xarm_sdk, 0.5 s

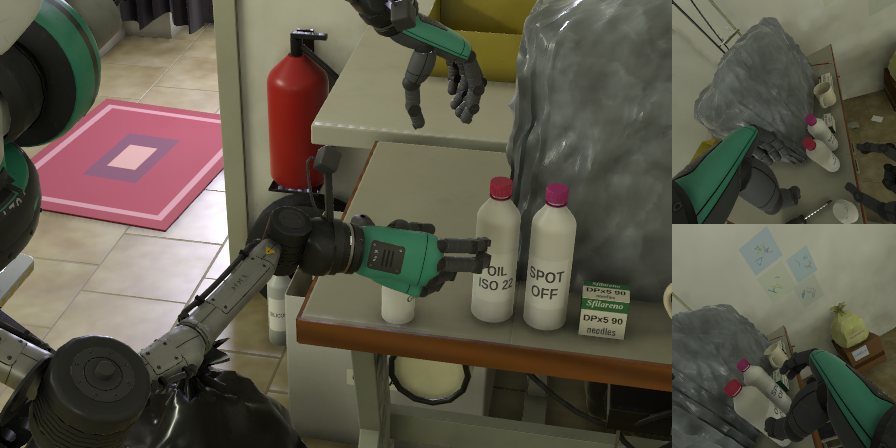R 597 213 165, 43 84 -32, 89 -45 2, 64, tips 15 8 124, 24 86 125, 6 87 126, -10 40 66, -21 39 59. L 566 301 290, 1 1 -100, -86 -51 -1, 46, tips 15 -17 124, 21 -77 126, 4 -77 125, -13 -78 122, -28 -79 109. Camera 723 -959 872, -20 84 -50, 98 22 -1
right.set_servo_cartesian([597.4, 212.6, 165.0, 177.3, -71.1, 65.8])
right.set_gripper_position(566)
right.move_thumb(14.9, 7.6, 124.3)
right.move_index(24.0, 86.4, 125.3)
right.move_middle(6.2, 86.5, 125.6)
right.move_ring(-10.1, 40.3, 65.5)
right.move_little(-21.2, 38.8, 59.4)
left.set_servo_cartesian([565.9, 300.6, 290.0, -179.3, -0.1, -59.1])
left.set_gripper_position(404)
left.move_thumb(14.8, -16.6, 124.4)
left.move_index(21.1, -77.1, 125.7)
left.move_middle(3.9, -77.3, 125.3)
left.move_ring(-12.6, -77.6, 121.9)
left.move_little(-27.9, -79.2, 109.0)

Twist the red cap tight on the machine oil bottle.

right.set_servo_cartesian([592.5, 201.3, 169.6, 177.3, -71.2, 66.0])
right.set_gripper_position(565)
right.move_thumb(14.8, 7.5, 124.3)
right.move_index(24.0, 86.2, 125.3)
right.move_middle(6.2, 86.8, 125.7)
right.move_ring(-10.0, 40.4, 65.0)
right.move_little(-20.9, 38.8, 59.4)
left.set_servo_cartesian([566.0, 300.5, 289.9, -179.3, 0.0, -59.1])
left.set_gripper_position(405)
left.move_thumb(14.6, -16.3, 124.4)
left.move_index(21.1, -77.2, 125.7)
left.move_ring(-12.6, -77.7, 121.9)
left.move_little(-27.9, -79.4, 108.9)
